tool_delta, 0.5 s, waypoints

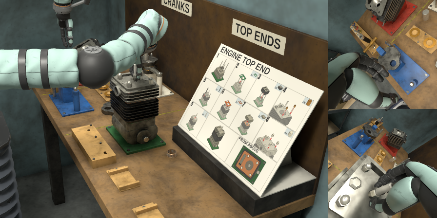R -76 464 1193, 0 100 -1, -38 1 92, 17, tips 13 24 104, 20 54 105, 6 54 105. L -328 430 1402, 19 91 -38, 42 -42 -80, 32, tips 13 -16 105, 20 -61 105, 5 -62 105. Base. Camera 1477, 1 44 90, 100 -2 0

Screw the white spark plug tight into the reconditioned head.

R501501500500500538483t500506499i500494500m500495500 L500500500500500500501t500500500i500500500m500500500 B500500500
